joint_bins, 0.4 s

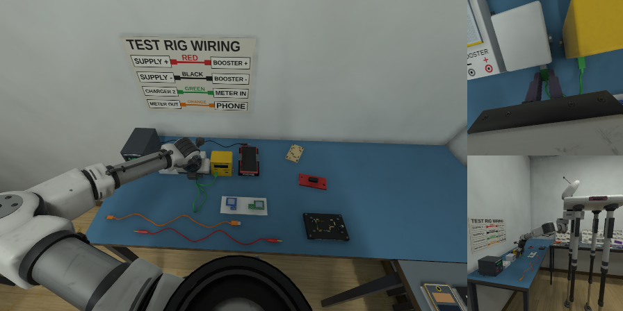R joints -78 95 109 116 -70 -57 -46, 710 169 41, 33 3 -94, 1 -100 -2, 15. Torso joints 673. Base. Camera 249 4 663, 67 3 -74, 5 -100 0

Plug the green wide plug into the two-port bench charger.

133 128 129 121 126 130 130 0 130 128 128 128
